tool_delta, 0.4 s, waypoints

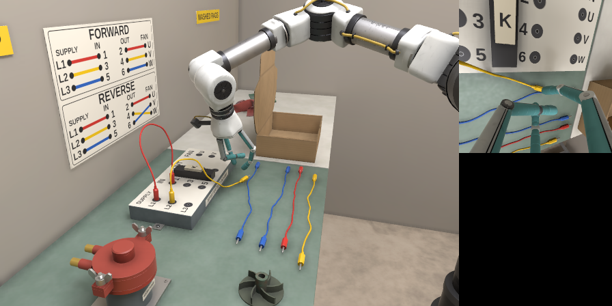R 20 448 941, 18 91 37, 64 -39 66, 38, tips 0 36 180, 17 10 199, -18 10 199. Base. Camera 514, 0 40 92, 100 0 0

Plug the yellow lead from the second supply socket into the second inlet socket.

R501526531481496479499i500500500m500500500 B500500500
